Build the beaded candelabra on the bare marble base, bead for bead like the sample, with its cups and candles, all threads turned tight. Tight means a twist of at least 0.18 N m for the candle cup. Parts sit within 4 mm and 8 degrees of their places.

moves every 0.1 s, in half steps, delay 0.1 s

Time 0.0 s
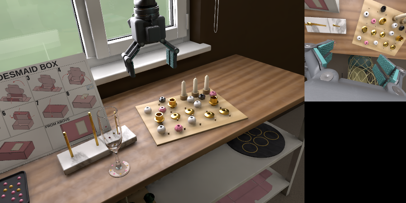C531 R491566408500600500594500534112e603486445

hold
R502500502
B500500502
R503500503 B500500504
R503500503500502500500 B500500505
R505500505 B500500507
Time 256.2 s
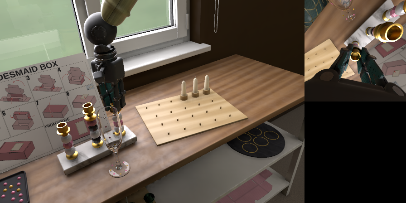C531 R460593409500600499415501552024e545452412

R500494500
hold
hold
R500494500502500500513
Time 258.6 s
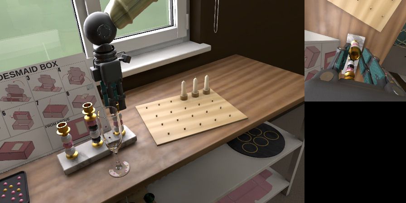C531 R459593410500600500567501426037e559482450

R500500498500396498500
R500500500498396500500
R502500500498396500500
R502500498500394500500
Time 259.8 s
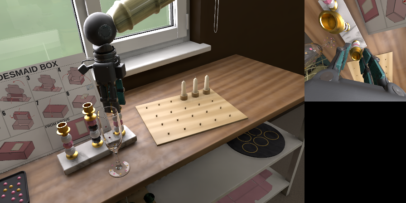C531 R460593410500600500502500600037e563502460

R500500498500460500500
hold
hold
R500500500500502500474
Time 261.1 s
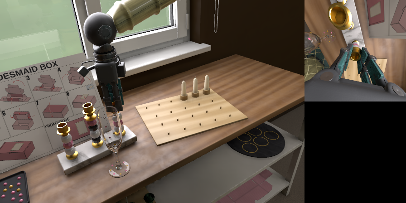C531 R459593410500600500517500599024e563500459

R499498496500608500500e495468487
R499498496500608500500
R501498496500606500500
R501498496500606500500
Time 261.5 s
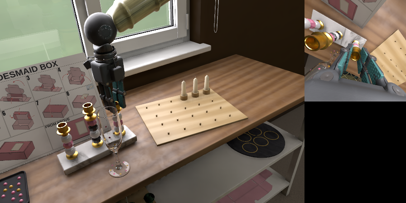C531 R459593410500600500576500565024e562496457

R501498496500606498500
R499498496500606498500
R500498498502606498500
R500498498500606498500
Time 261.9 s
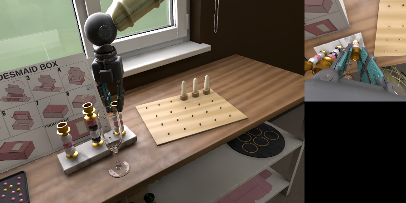C531 R459593410499600500598501481024e561488454

R500498498500608500500
R502498498500606500500e488460472
R500498498500604498500
R500498498500604498500
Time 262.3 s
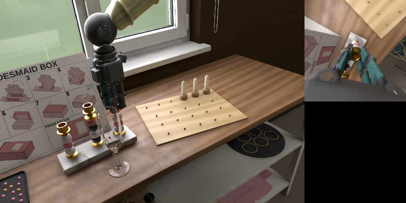C531 R459593410500600500555500416024e558480448

R500498498500606500500
R502498498500606500500
R500498498500606500500e485456460
R500496498500606500500
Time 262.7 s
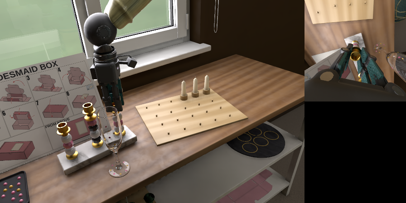C531 R459593410500600500478500403024e556472441

R500496498500604500500
R500496498500604500500
R500496498500604500500e480454445
R500496498500604500500
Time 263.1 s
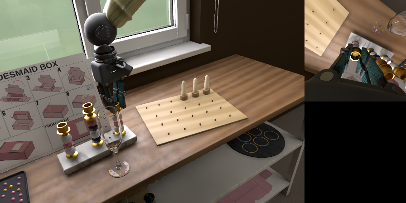C531 R459594410500600500415500448024e552463431

R500496498502604500500
R500496498502604500500
R498496498502604500500
R498494498502604500500e476464425
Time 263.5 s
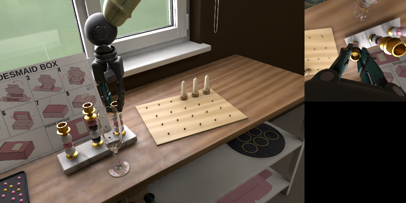C531 R460594410500600499403500525024e547455418

R498494500502582500500
R498494500502540500500
hold
hold
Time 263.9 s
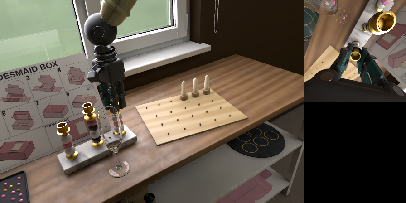C531 R460594410500600500425500566024e545452411

hold
R500494498500498500512
hold
hold
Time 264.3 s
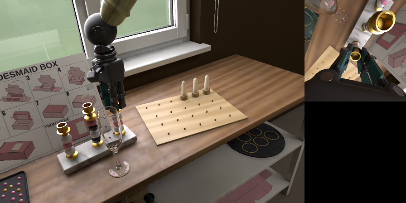C531 R459593410500600499425500566034e545451411

R500500500502500500500
R500502500502476500500
R502502498500434500500
R502502500500404498500e522528563
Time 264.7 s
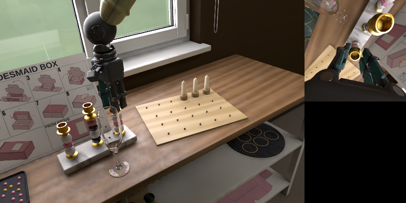C531 R459593410500600500420500560036e545452412

R500502502500396500500
R500500498500396500500
R500500498500396500500e521538559
R500500500500396500500
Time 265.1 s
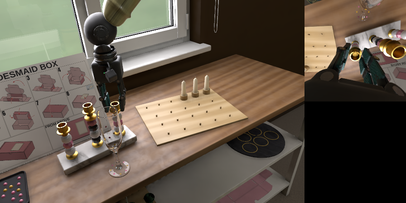C531 R459593409500600500401500489036e550459426

R500500500500396498500
R502502500500396498500
R502502500498396500500e518540545
R500500498498396500500
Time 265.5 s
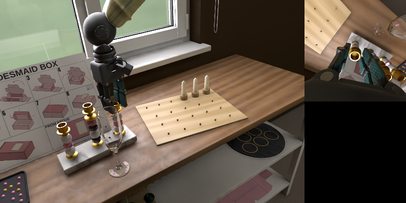C531 R459593410500600500446500416036e555470440

R500500498500396500500
R500502500500396500500
R500500500500394500500
R500500498500394500500
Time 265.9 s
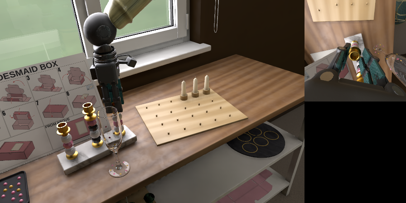C531 R459593410500600500513500401036e558477446

R500500498500396500500e509534525
R500500500500396500500
R502500500500396500500
R502500500500396500500
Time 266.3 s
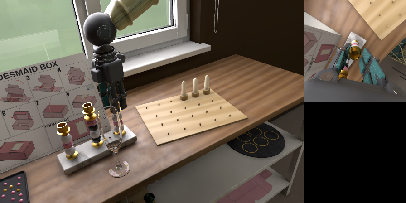C531 R459593410500600500580500440036e560485452

R500502498500396498500
R498500498500394498500
R500500498500394500500
R500500500498396500500
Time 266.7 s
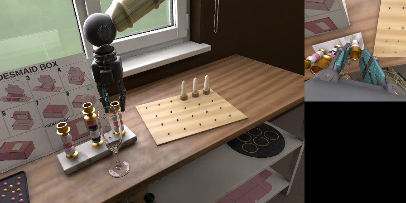C531 R459593410500600500599500515036e561493456

R502500500500396500500
R500500498500396500500
R500502498500394500500
R500500500500396500500
